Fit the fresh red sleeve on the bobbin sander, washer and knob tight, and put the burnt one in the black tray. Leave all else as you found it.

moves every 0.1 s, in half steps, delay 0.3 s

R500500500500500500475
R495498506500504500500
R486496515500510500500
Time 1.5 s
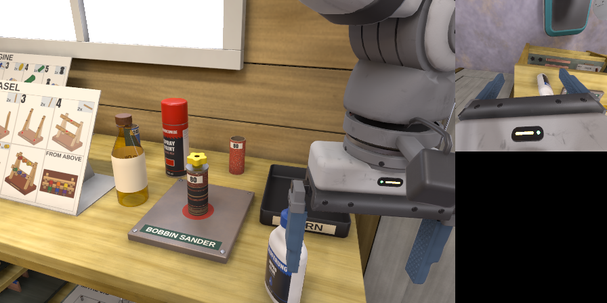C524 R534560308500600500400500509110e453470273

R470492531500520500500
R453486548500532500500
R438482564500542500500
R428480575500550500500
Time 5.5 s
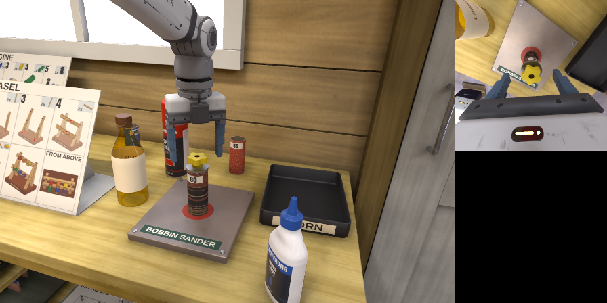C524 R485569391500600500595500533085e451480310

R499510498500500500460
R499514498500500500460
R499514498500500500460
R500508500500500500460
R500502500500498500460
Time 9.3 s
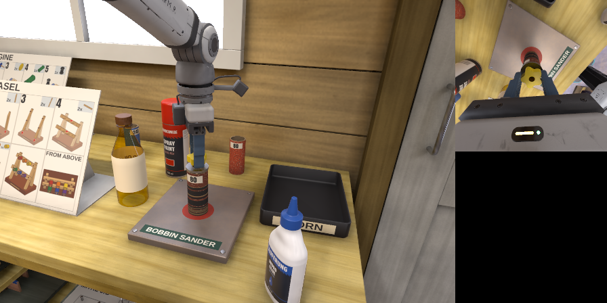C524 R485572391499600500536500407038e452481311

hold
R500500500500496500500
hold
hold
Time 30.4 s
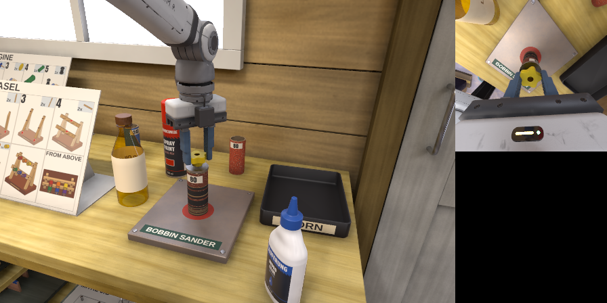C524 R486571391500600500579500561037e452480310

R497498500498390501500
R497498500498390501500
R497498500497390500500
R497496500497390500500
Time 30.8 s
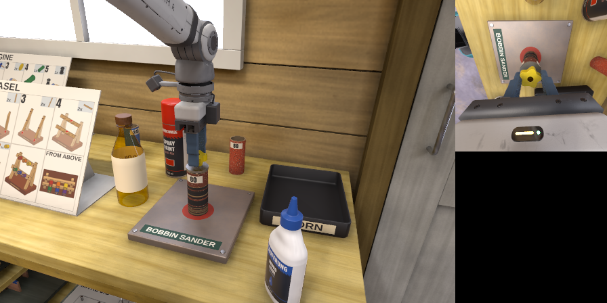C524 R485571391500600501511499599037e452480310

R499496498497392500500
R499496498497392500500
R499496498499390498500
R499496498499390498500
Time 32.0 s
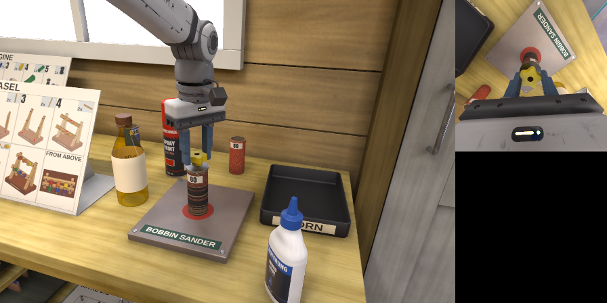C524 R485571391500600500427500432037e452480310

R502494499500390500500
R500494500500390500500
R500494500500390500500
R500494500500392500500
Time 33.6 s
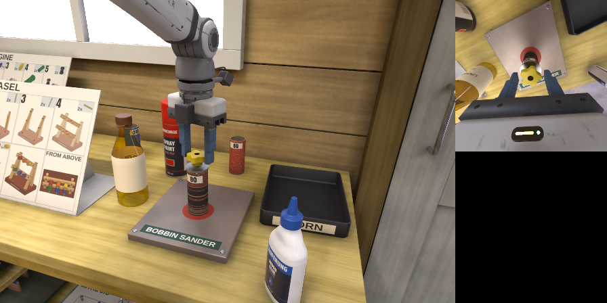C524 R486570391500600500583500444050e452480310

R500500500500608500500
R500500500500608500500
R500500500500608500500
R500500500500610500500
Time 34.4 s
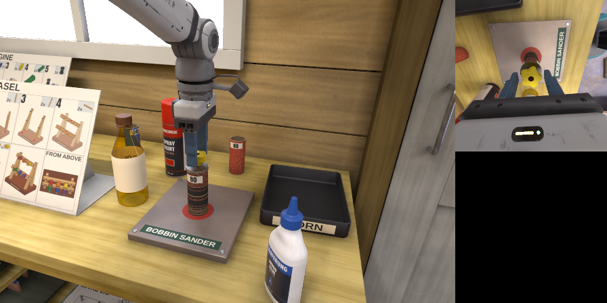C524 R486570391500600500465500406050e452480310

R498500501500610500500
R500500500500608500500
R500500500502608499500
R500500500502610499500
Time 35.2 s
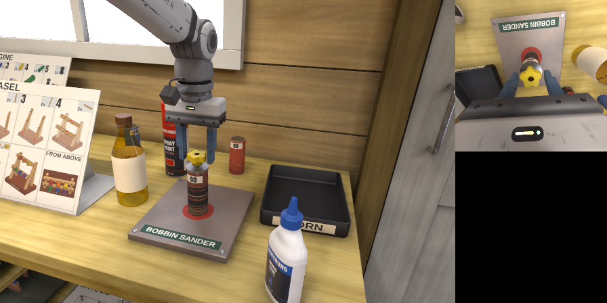C524 R485570391500600500408500538050e452480310

R500500500502610499500
R498500501500608500500
R498500501500608500500
R500500500500610500500
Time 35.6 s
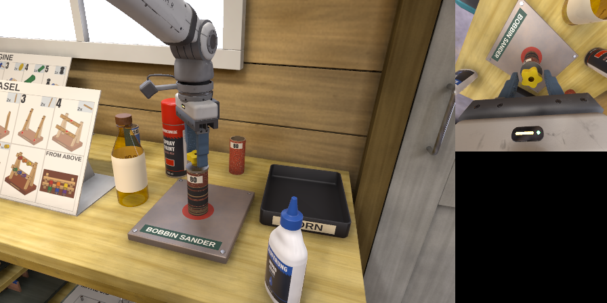C524 R485571391501600500464500593050e452480310

R499500498502610499500
R500500500502610499500
R500500500500608500500
R500500500500608500500
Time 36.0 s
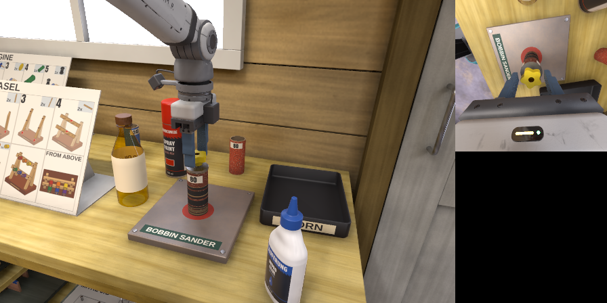C524 R485571391500600500542500591050e452480310

R499500498502610499500
R499500498502586499500
R500500500500542500500
hold
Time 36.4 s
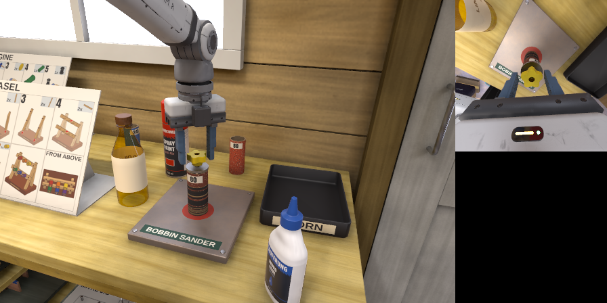C524 R485571391500600500595500532050e452480310

hold
hold
R500498500500500500460
R500500500500500500460
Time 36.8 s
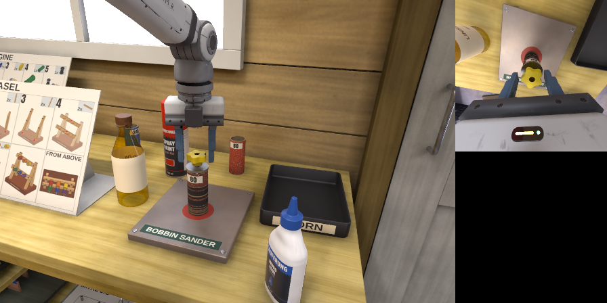C524 R485571391500600500600500504050e452480310

R499500498500500500460
R499500498500500500460
hold
hold
R499500498500476500500
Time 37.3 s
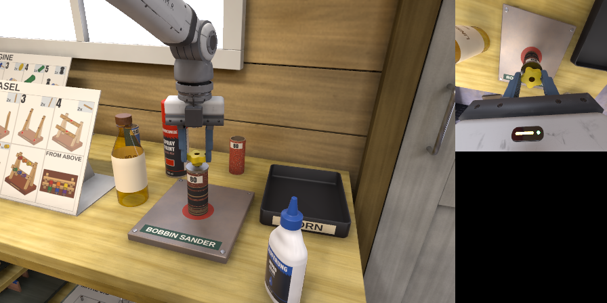C524 R485571391500600500600500504038e452480310

R499498498500432500500
R499498498500402500500
R500498497500392500500
R500498497498390501500
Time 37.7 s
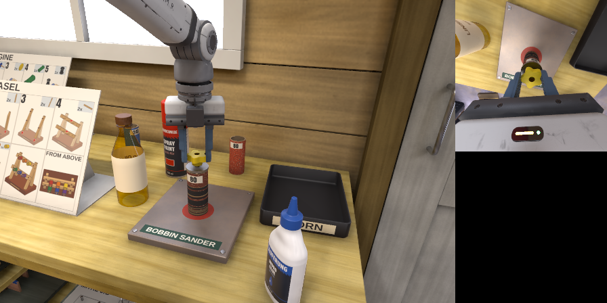C524 R485571391500600500599500517038e452480310

R500498497498390501500
R500496497500392500500
R500496497498392501500
R502496499498390501500
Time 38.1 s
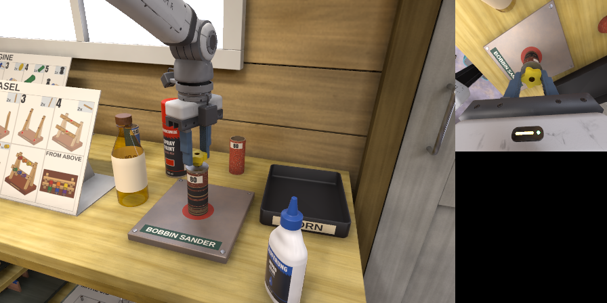C524 R485571391500600500557500582038e451480310

R502496499498390501500
R502494499498392501500
R502494499497392500500
R502494499497390500500
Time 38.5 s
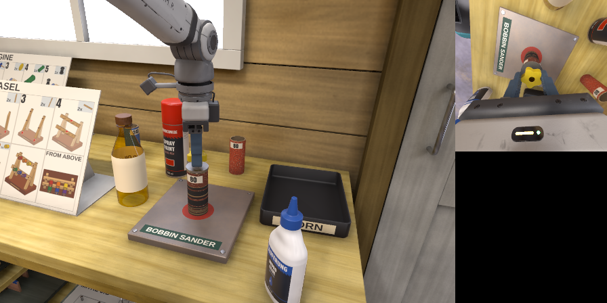C524 R485571390500600501480499598038e452480309

R500494500497390500500
R500494500497414500500
R500494500499458498500
R500494500499488498500
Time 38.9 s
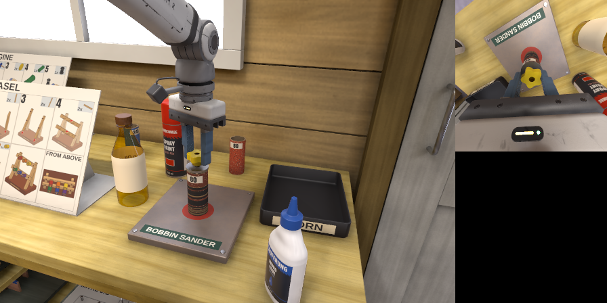C524 R486571391500600501416499554038e452480309

hold
hold
R500494500499456498500
R500494500499412498500
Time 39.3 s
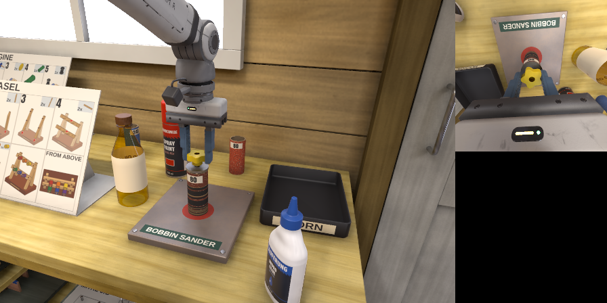C524 R486571391500600501404500527038e452480310

R500494500499392498500
R500494500499392498500
R498494501499392498500
R498494501499390498500
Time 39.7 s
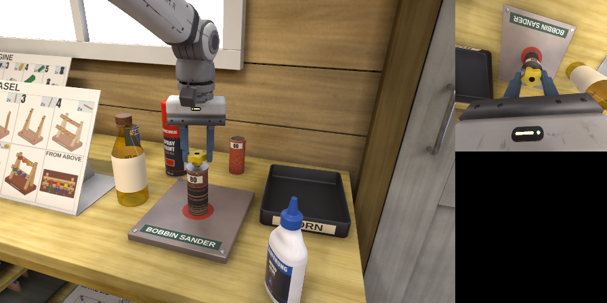C524 R486571391500600500401500486038e452480310

R498494501499390498500
R498500501498392501500
R500500500498392501500
R499500498500390500500
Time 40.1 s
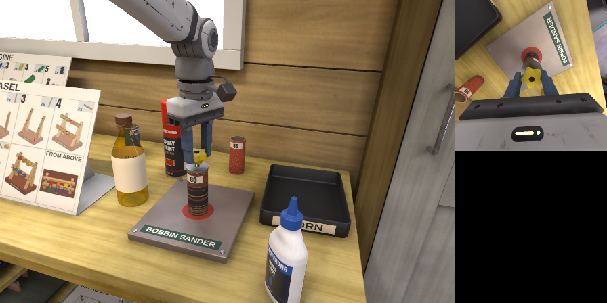C524 R486570391500600500442500419038e452480310

R499500498500390500500
R499500498500392500500
R499500498498392501500
R499498498498398501500
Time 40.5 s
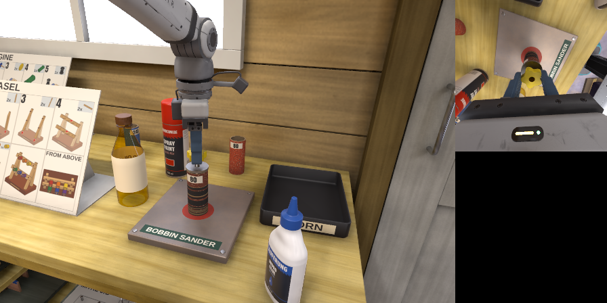C524 R485570391501600500519500402038e452480310

R499498498500436500500
R500500500501476502500
hold
R500500500500500500500
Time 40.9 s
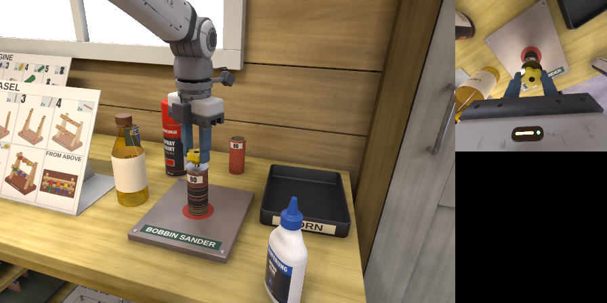C524 R485570391500600500580499440038e451480310

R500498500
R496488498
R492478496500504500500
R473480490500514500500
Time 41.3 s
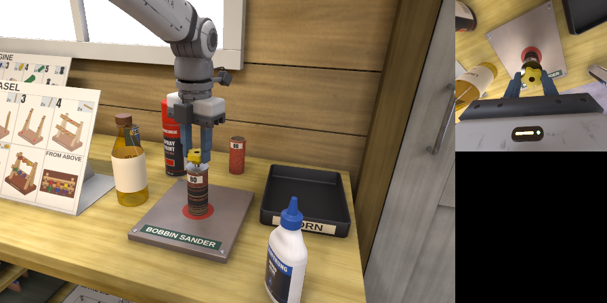C524 R485570391500600500583500444038e452480310

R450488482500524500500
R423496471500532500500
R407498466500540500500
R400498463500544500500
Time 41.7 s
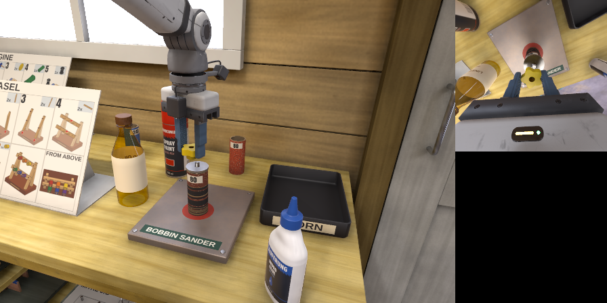C524 R481567389500600500579500438039e450479308

R400498463500546500500
R399500461500546500500
R399500461501546502500
R400500463500546503500
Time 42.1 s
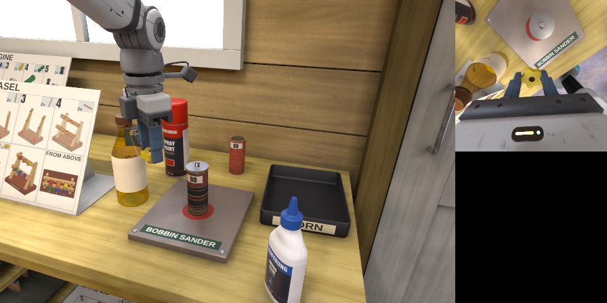C524 R461566382501600500557500418038e442474299

R400502463498546501500
R404518465498550501500
R414540468501556502500
R438568478501558502500
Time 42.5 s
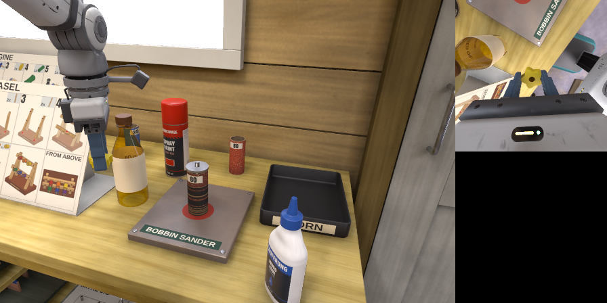C524 R440566374500600500526500404038e435471290

R461588486500556500500
R483602493500552500500
R496604498501546502500
R500590500501538502500
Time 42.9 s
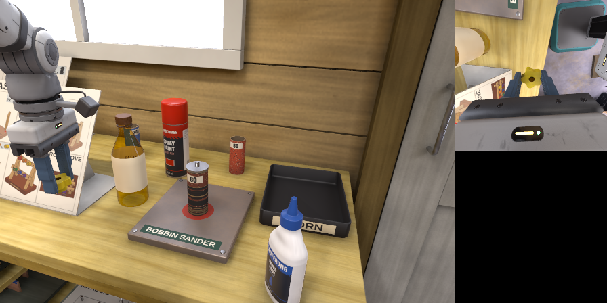C524 R424577368500600500486500401038e431470287

R500572500500530500500
R500550500500518500500
R502532499
R502520499
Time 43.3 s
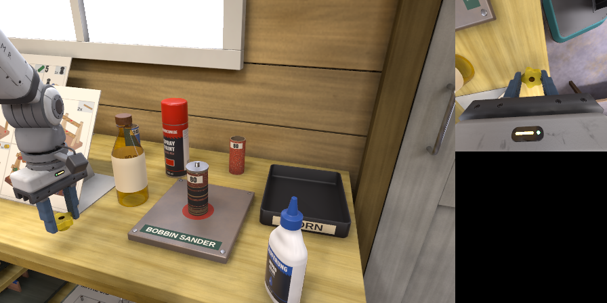C524 R422598368500600500456500410038e429474300

R500514500
hold
hold
R500502500500500500525
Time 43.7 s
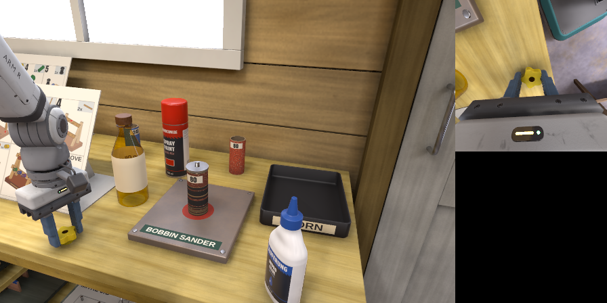C524 R423604367500600500451500413038e429476306

hold
hold
hold
hold
hold
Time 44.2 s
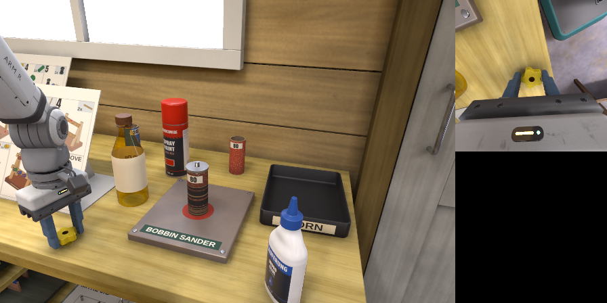C524 R423605367500600500451500413046e429476306

R500498500
R500486500500502500500
R500468500500504500500
R500440500500508500500
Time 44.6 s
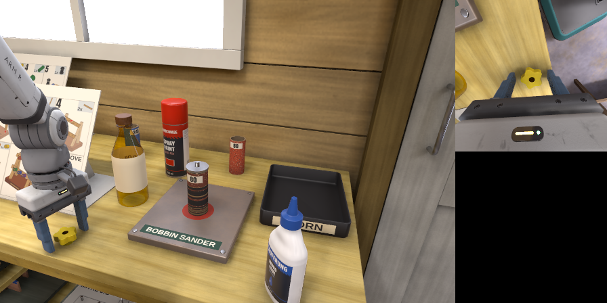C524 R423605367500600500451500413063e429476306

R500414500500510500500
R500398500500512500500
R504392502500512500500
R522398507500514500500
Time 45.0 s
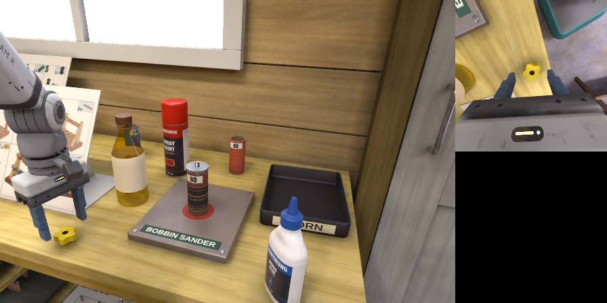C524 R422596368500600500447500415063e429474301

R543410516500516500500
R573440527499516498500
R593470534499514498500
R604490539500514500500
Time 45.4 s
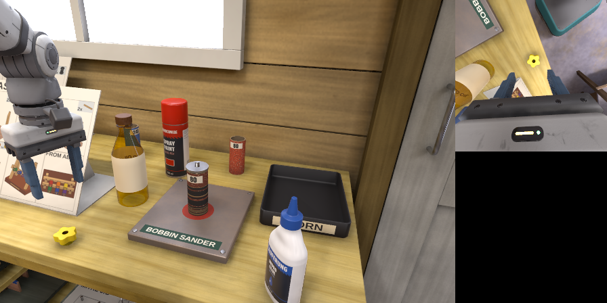C524 R425574368500600501439500420063e431470288

R605498538500514500500
R605500538500512500500
R607502540499512498500
R607502540499512498500
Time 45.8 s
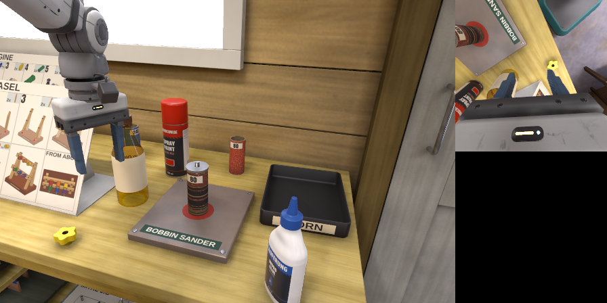C524 R445567376500600500431500428063e435471290

R607502540502512499500
R600502537502512499500
R589506532502512499500
R563520524499508498500
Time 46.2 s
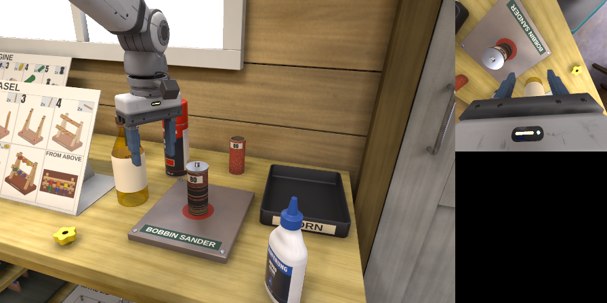C524 R468567384500600499425499434063e442474300

R536534513499504498500
R513536505
R503528500
R499514498
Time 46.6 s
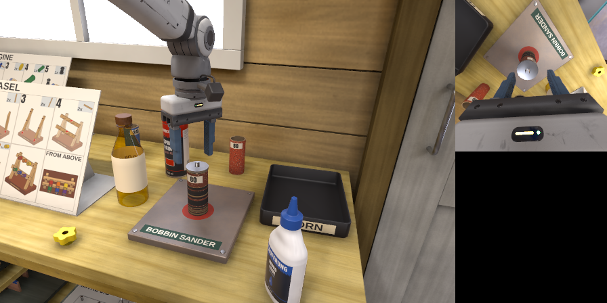C524 R485570390500600499420499440063e451479309

hold
hold
R500500500
R500500500500500500460
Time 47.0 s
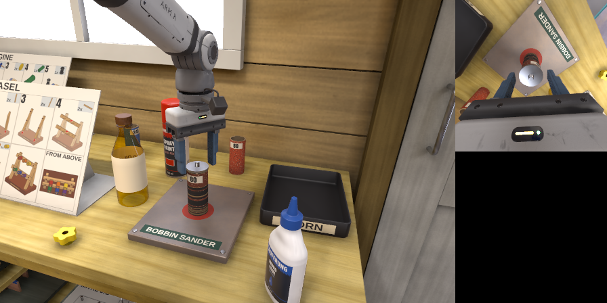C524 R485575391500600500420500440063e452481311

R500500500500500500460
R500500500500500500460
R500500500500500500460
R500500500500500500460
R500500500500500500490
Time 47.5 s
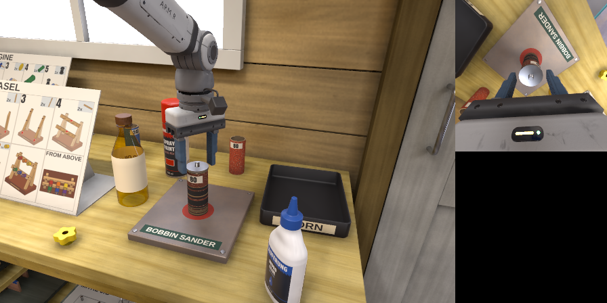C524 R485575391500600500420500440055e452481311

R500498500500500500490
R500488500500500500490
R497474500
R492462496500498500500
R481462491500496500500
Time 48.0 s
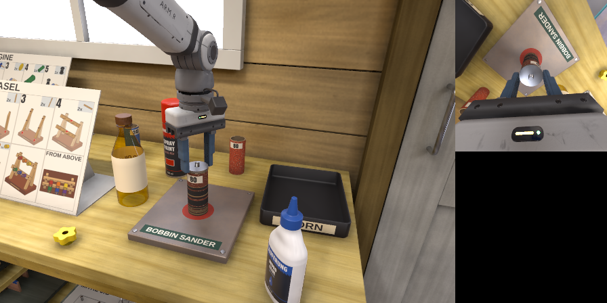C524 R485575391500600500420500440046e452481311

R454474481500490500500
R430490471500482500500
R410498463500478500500
R402500459501476502500
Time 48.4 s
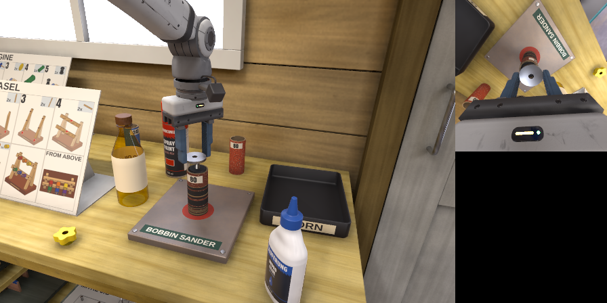C524 R484568390500600500421500439046e450479309

R399500459501474502500
R399502459498474501500
R403518461498472501500
R411540465498468501500
